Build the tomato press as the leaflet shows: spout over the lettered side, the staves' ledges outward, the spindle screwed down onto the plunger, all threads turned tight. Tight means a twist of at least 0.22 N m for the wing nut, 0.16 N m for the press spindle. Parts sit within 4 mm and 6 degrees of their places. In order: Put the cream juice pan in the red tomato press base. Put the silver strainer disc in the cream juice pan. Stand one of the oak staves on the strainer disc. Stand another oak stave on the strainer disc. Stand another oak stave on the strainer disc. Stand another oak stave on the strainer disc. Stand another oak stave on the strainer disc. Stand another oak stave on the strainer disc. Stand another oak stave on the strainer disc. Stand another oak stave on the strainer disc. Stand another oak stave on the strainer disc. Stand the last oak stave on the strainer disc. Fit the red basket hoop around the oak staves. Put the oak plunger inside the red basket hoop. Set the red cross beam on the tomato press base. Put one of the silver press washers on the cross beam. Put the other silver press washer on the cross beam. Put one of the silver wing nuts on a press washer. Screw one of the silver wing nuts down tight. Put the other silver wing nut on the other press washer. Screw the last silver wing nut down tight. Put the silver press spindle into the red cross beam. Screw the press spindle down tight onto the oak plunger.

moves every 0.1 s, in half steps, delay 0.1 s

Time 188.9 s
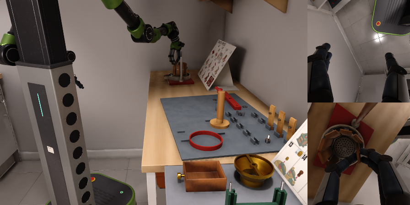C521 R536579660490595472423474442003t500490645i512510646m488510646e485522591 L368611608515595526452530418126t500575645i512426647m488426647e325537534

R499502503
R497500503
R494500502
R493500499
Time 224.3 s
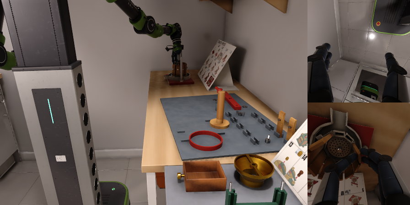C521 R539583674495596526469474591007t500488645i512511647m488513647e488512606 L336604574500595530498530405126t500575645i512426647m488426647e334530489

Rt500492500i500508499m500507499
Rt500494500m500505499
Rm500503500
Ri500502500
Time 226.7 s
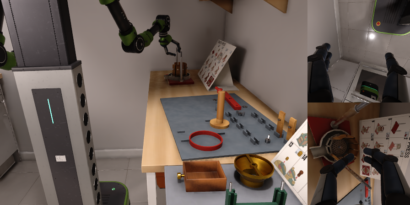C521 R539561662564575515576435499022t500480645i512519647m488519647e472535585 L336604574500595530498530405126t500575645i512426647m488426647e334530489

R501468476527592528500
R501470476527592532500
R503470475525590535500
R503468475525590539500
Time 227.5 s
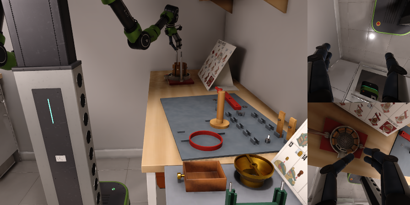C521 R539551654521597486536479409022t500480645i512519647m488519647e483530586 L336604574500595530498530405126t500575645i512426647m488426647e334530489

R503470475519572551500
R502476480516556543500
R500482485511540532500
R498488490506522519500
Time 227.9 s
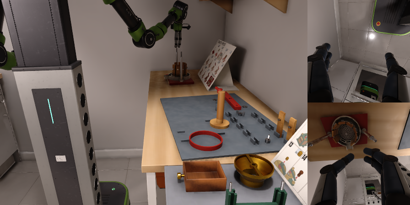C521 R539547650491599493504494400022t500480645i512519647m488519647e488529584 L336604574500595530498530405126t500575645i512426647m488426647e334530489

hold
R497496497
hold
hold
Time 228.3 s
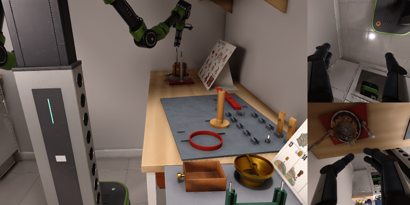C521 R539546650482598497495496400022t500480645i512519647m488519647e490528583 L336604574500595530498530405126t500575645i512426647m488426647e334530489

R497498499
R494498502 B500500498
R490498506 B500500497
R487498510502498499500 B500500495
R483498516502496499500 B499500493
R478498520500496500500 B499500491
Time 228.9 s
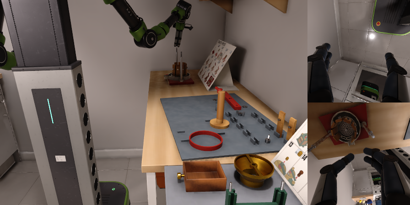C521 R539546649482598497494496400022t500480645i512519647m488519647e490528582 L337604574501595530497530405126t500575645i512426647m488426647e333530490

R475496523500496500500 B499499490
R473496529500494500500 B499499488
R469498535500494500500 B499500486
R466498538500492500500 B499500484
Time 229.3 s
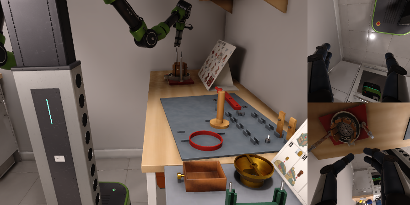C521 R540546649482598497494496400022t500480645i512519647m488519647e491528581 L338604576502595530494530405126t500575645i512426647m488426647e332530491

R461498540500492500500 B499499483
R458496544502492499500 B499499482
R455498547502492499500 B498500481
R453498552500490500500 B498500480
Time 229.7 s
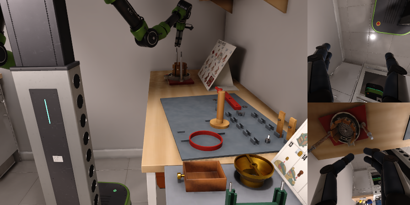C521 R540546649482598497494496400022t500480645i512519647m488519647e492527579 L341604578503595530489530405126t500575645i512426647m488426647e331530494

R451498553500490500500 B498499479
R450496556500488500500 B499499478
R447498559502488499500 B498499477
R446498562500488500500 B498500476
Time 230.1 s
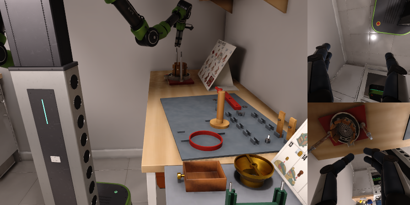C521 R540546648482598497494496400022t500480645i512519647m488519647e493525577 L345604580505595529483530406126t500575645i512426647m488426647e329530497

R444498563500490500500 B498499476
R444496563500488500500 B498499475
R440496564502488499500 B498499475
R443498565502488499500 B498500475
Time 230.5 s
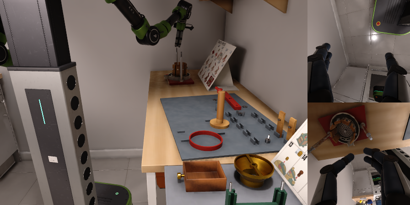C521 R540546648482598497493496400022t500480645i512519647m488519647e494524575 L349604582507595529477530407126t500575645i512426647m488426647e328530500

R441498566502488499500 B498500475
R443498565500488500500 B498499475
R442496563500488500500 B498499475
R444496563500488500500 B498499476
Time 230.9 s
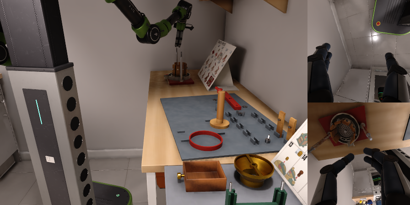C521 R540546648483598497494496400022t500480645i512519647m488519647e495521572 L354604584509595528469530410126t500575645i512426647m488426647e326530504

R444498563502488499500 B498500476
R445498560502490499500 B499499477
R447498559502490499500 B499499477
R450498558501490502500 B498499478
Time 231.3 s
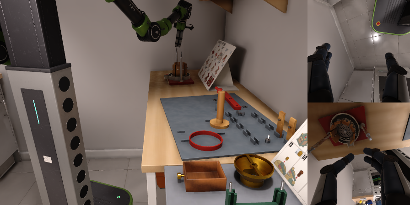C521 R540546648483599497493496400022t500480645i512519647m488519647e495518570 L358604586511595528463530412126t500575645i512426647m488426647e325530508

R453498554501490502500 B498500479
R455496549500490500500 B498500481
R455498547500490500500 B499500482
R458498546502492499500 B499499483
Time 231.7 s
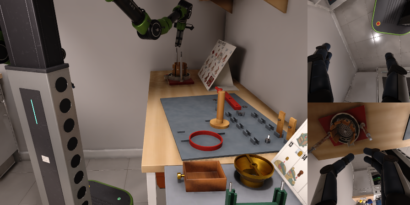C521 R540546648482598497493496400022t500480645i512519647m488519647e496516569 L362604587513595527459530414126t500575645i512426647m488426647e325530511

R463498541502492499500 B499499484
R468498537500494500500 B499499486
R472498531500494500500 B499500488
R473498529 B499500489
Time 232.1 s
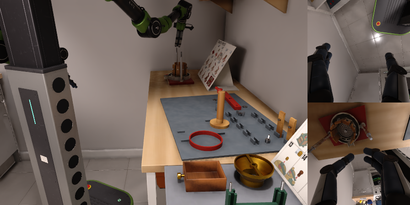C521 R540546648482598497494496400022t500480645i512519647m488519647e496513568 L365604588514595526454530416126t500575645i512426647m488426647e324530514

R475498523502496499500 B499500491
R480498519500496500500 B499500493
R485498515500496500500 B499500494
R489498511 B500500496
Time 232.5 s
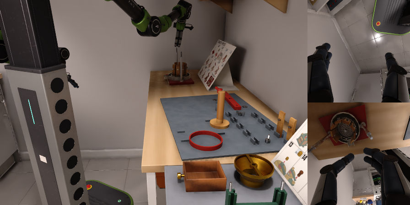C521 R540546648482598497494496400022t500480645i512519647m488519647e496511567 L367604588515595526452530417126t500575645i512426647m488426647e324530515

R493498505
hold
hold
hold
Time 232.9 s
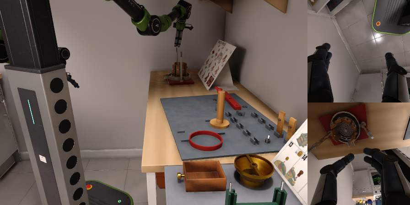C521 R540546649482598497494496400022t500480645i512519647m488519647e496511567 L367604588515595526452530418126t500575645i512426647m488426647e324530515

hold
hold
L499502498
Re502504504 L499508498e501510502
R497496499e504510505 L500516500e501520502
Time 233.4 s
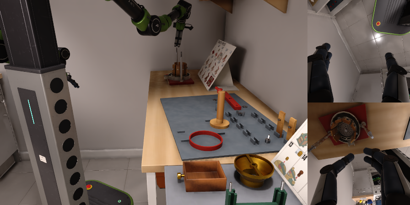C521 R539546649482598497494496400022t500480645i512519647m488519647e496511567 L367604588515595526452530418126t500575645i512426647m488426647e324530515

Re505518507 L498524501e503528501
Re505520507 L497530499e503534501
Re506524508 L497536499e500538500
Re508528510 L499542498e501544502
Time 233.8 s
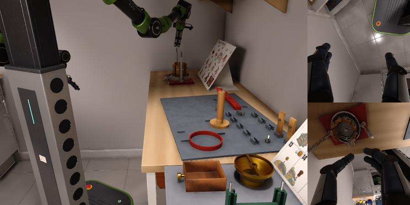C521 R539546649482598497494496400022t500480645i512519647m488519647e496514568 L367609588515595526452530418126t500575645i512426647m488426647e324533515

Re508530510 L499546498e501550502
Re509530511 L499550498e501552502
Re509530511 L499552498e501552502
Re509528511 L499552498e501552502
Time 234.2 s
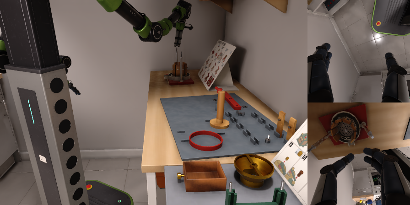C521 R539546649482598497494496400022t500480645i512519647m488519647e497521570 L367618588515595526452530418126t500575645i512426647m488426647e324543515

R499498498e509528511 L499552498e501552502
Re509528511 L499548498e501552502
Re509526511 L497546499e500552500
Re508524510 L497542499e502546499
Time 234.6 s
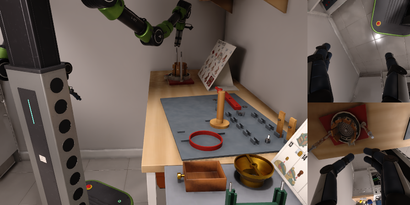C521 R539546649482598497494496400022t500480645i512519647m488519647e499526572 L367627588515595526452530418126t500575645i512426647m488426647e324552515

Re506520510 L497536499e503540501
Re506514508 L499530498e501532502
R497500499e504512505 L499524498e501526502
Re503508503 L499516498e501518502
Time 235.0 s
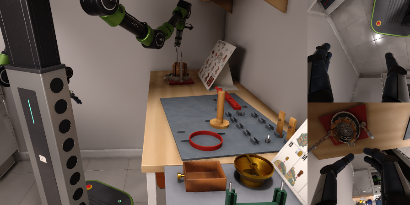C521 R539546649482598497494496400022t500480645i512519647m488519647e500529573 L367632588515595526452530418126t500575645i512426647m488426647e324557515

hold
hold
L499502498
hold
hold
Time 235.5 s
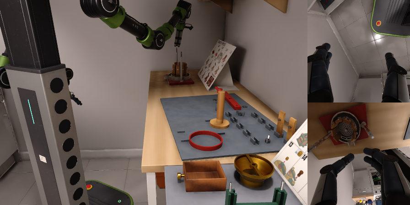C521 R539546649482598497494496400022t500480645i512519647m488519647e500530573 L367633588515595526452530418126t500575645i512426647m488426647e324559515

hold
R506502478500504500500
R517506454500508500500
R535512414500516500500
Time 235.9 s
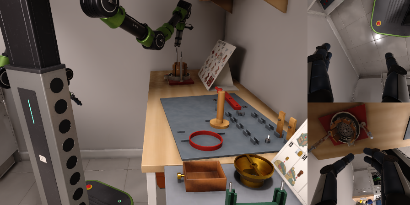C521 R540546648482598497493496400022t500480645i512519647m488519647e500530573 L367634588515595526452530418126t500575645i512426647m488426647e324559515

R547516380500524500500
R556520353500530500500
R559522341500532500500
R559524336500532500500
